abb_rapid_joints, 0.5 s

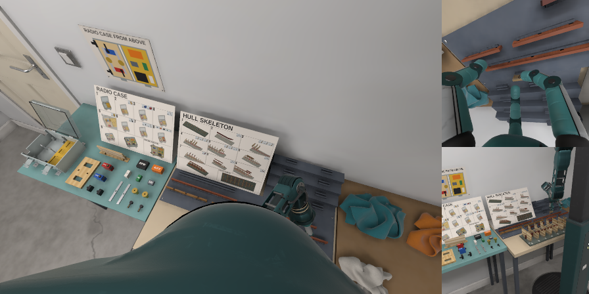R joints 30 6 86 -42 -98 -60, 341 -258 885, 15 -23 -96, 85 52 1, 52, tips 0 -63 152, 17 10 153, -17 10 152. Torso joints 835. Base. Camera 98 11 1716, 52 9 -85, 16 -99 0
MoveAbsJ [30.3,5.9,86.1,-41.9,-98.2,-59.7], vmax, fine, tool0;
g_MoveTo 52.1;
Set_thumb [0.0,-63.5,152.2];
Set_index [17.4,10.1,152.9];
Set_middle [-16.8,9.7,152.2];
Set_torso [835.4];
Set_base [0.0,0.0,0.0];

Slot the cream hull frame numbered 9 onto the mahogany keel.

MoveAbsJ [31.7,12.5,74.6,-40.0,-75.6,-99.7], vmax, fine, tool0;
g_MoveTo 52.2;
Set_thumb [0.0,-62.7,152.5];
Set_index [17.4,10.0,153.0];
Set_middle [-16.7,10.2,152.1];
Set_base [0.2,0.0,0.0];
